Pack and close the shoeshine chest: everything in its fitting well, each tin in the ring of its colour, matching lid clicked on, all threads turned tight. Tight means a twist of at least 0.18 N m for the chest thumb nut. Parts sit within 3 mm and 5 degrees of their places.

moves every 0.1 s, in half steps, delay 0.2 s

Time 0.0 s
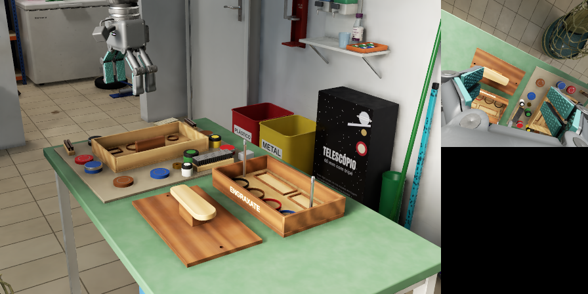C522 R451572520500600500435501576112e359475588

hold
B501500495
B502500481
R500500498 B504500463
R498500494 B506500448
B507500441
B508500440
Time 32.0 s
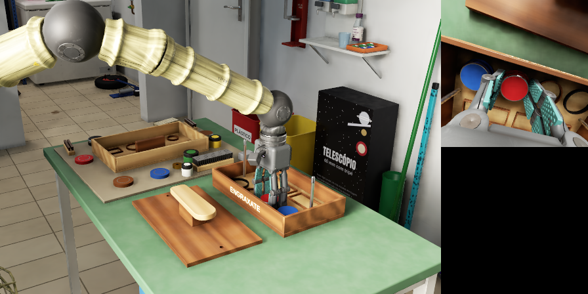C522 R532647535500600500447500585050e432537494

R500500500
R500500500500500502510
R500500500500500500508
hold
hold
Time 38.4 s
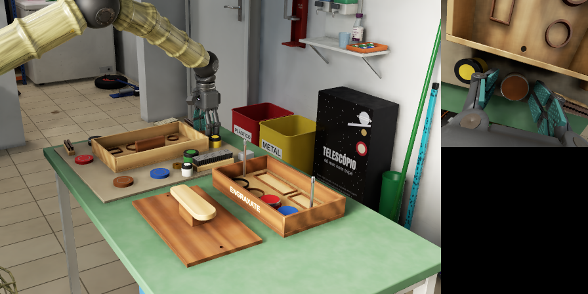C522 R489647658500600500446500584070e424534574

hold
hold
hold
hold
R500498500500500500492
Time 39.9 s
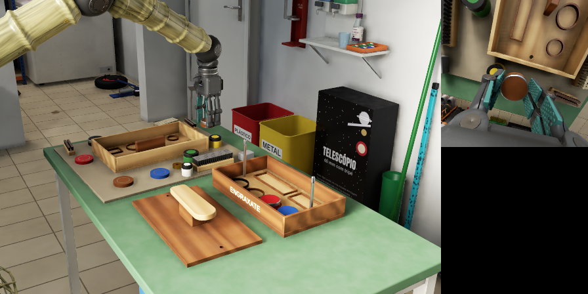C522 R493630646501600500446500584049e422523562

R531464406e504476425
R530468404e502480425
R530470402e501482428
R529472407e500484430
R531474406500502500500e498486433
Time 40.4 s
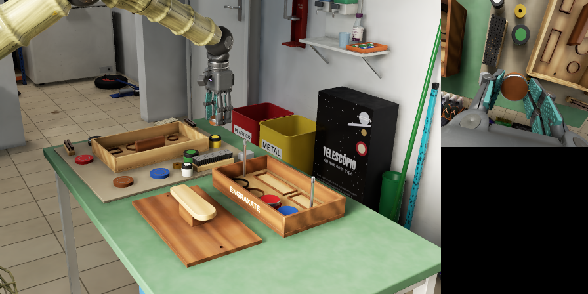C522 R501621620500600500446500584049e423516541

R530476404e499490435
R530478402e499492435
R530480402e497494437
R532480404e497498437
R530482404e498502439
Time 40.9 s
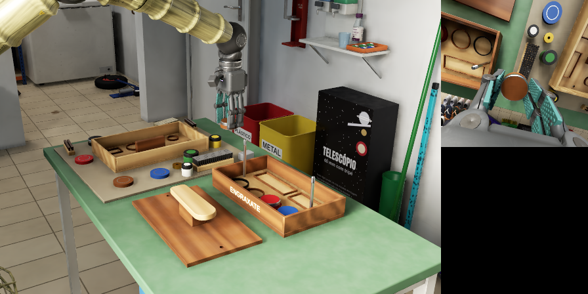C522 R509615593500600501446499584049e422513522

R532488402e498504441
R532494402e498508443
R530502402e501512444
R529516407498502500500e502518450
R525538418e509526459
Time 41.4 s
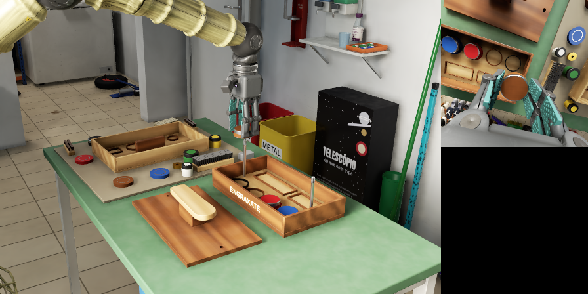C522 R518613566500600501446499584049e422515505

R521558435
R513566460
R506562482
R499550494
R500532500
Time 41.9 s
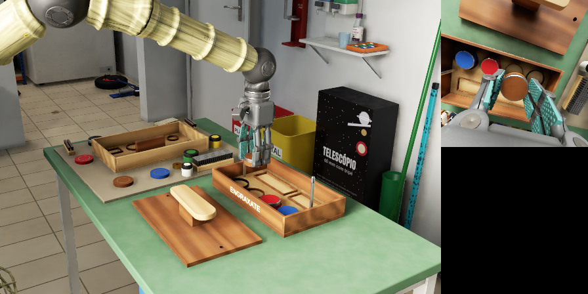C522 R523628550499600500447500585049e426523499

R498514500
hold
hold
hold
hold
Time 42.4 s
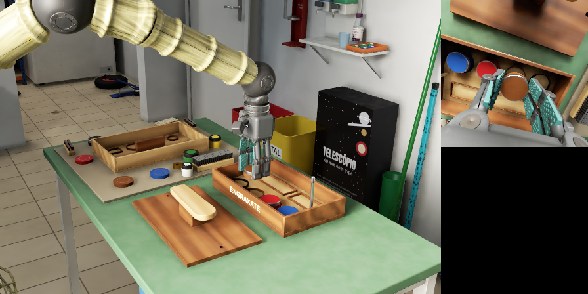C522 R523632550500600500447500585049e426524499

hold
R499498502
hold
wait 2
R500512502
R500528502
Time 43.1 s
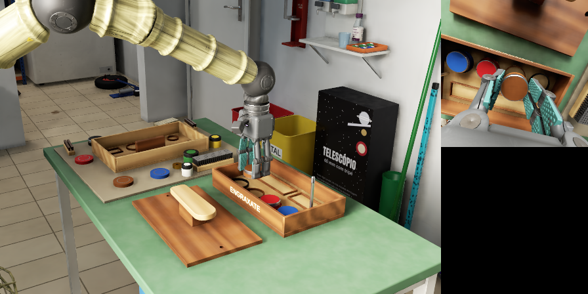C522 R523632550500600500447500585049e427524499

R500544500e512522497
R500550500
R498544500
R499530502
R499520502
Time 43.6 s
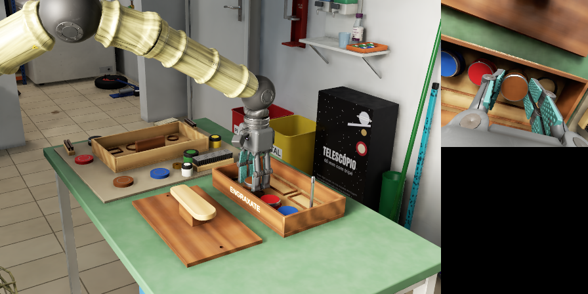C522 R523643550499600500447500585049e430529500

R498514500
hold
R498500500
hold
hold
R500500500502500500510
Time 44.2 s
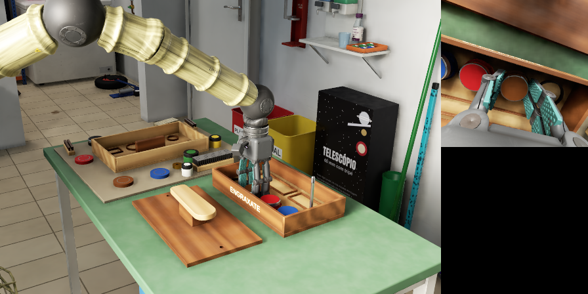C522 R523647550500600500447500585049e430531500

R500500500502500500509
R500500502500500500500
R499500502
hold
hold
hold
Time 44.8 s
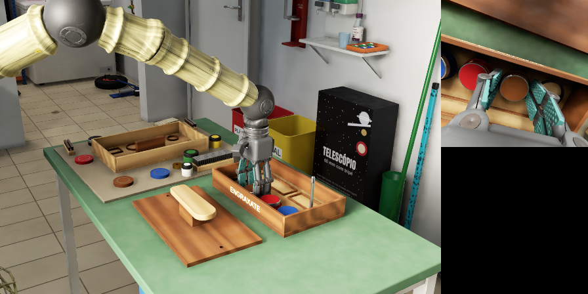C522 R523647550500600500447500585058e430531500

hold
hold
R500480500
R497462503
R486448512
R470446522e478464493
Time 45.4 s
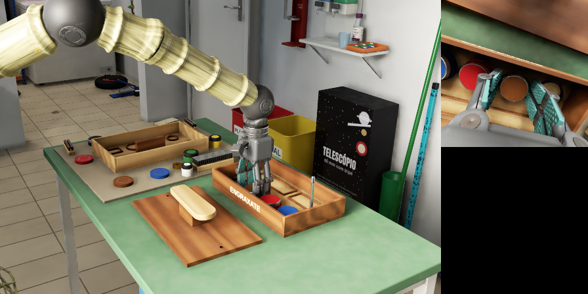C522 R523644550500600500447500585058e429529500

R446454540e472456496
R425466555500500500512e471448507
R415478564e471448515
R413486564e474454521
R411492565e475458525
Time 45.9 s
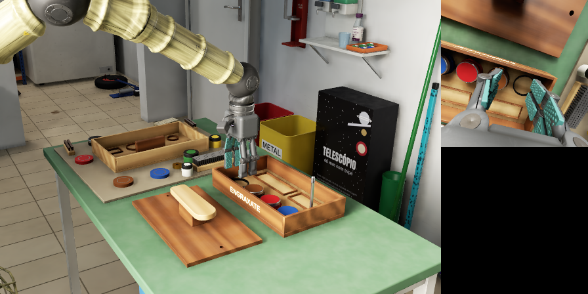C522 R510633560501600500447500585063e422516501

R413492566e476460526
R413494566e478462530
R411496567e477464534
R411496567e476466539
R413498566e479470540
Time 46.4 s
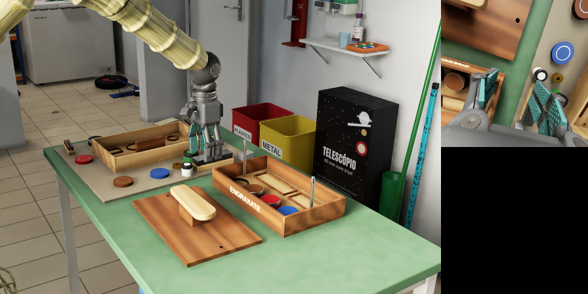C522 R483631580501600500447500585070e415504509

R413498566e477470543
R413498564500498500500e478472546
R413498564e477472549
R413498566e476474553
R411500567500500502500e474478556
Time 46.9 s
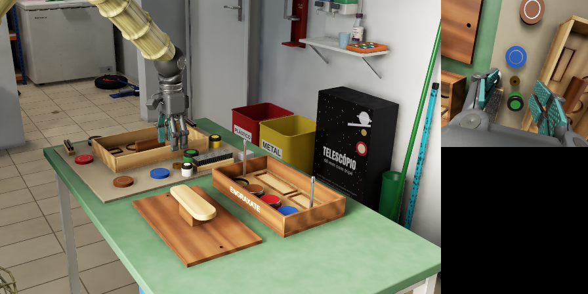C522 R462630596501600500446501584070e408495522

R413502566e474480556
R415502566e475480558
R413502566e473482558
R415502564e471484558
R413502564e468486561
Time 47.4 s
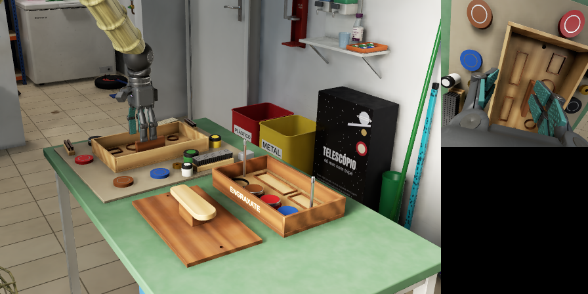C522 R438631615500600500446500584070e400489539

R413502566e468488563
R413506566500498500500e468490565
R415508566e467494566
R419510563
R428514552
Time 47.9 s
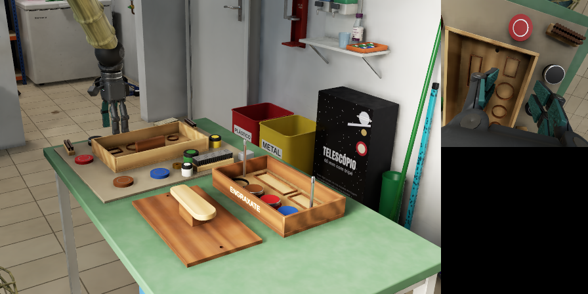C522 R411632635501600500445501584070e390485558

R442516543
R460520530
R481522515
R493514506
hold
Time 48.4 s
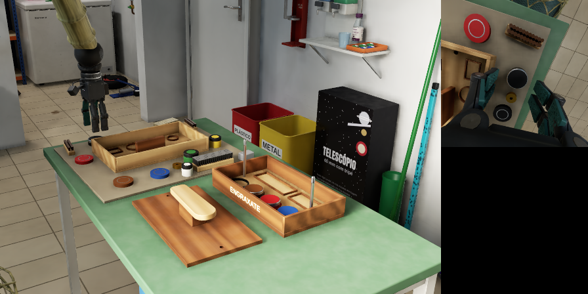C522 R397636645500600500446501584070e383486571

hold
hold
hold
hold
R500502498
hold
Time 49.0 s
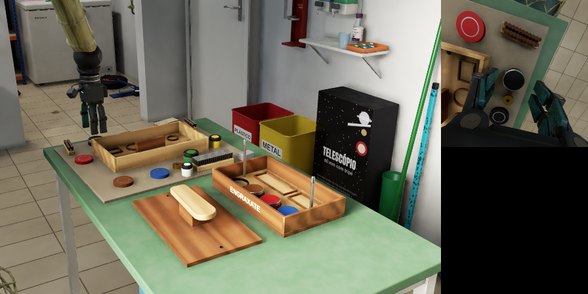C522 R397637645500600500445500584070e384487571

hold
hold
R502512500
R502524500
R502534501
R500536502e511518522
